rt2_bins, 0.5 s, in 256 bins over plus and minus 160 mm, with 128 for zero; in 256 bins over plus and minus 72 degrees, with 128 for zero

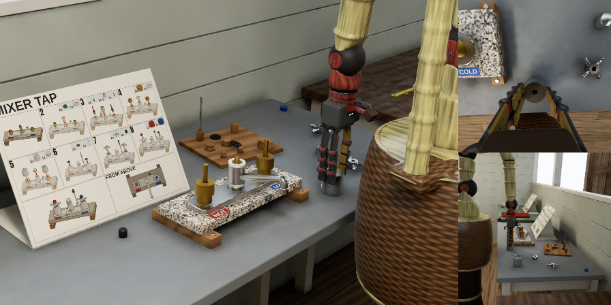R 326 22 57, 0 0 -100, 18 -98 0, 49. Base. Camera -808 1242 810, 72 -57 -40, -60 -80 4

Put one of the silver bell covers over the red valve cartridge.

0 129 128 172 128 128 128 178 128 128 128
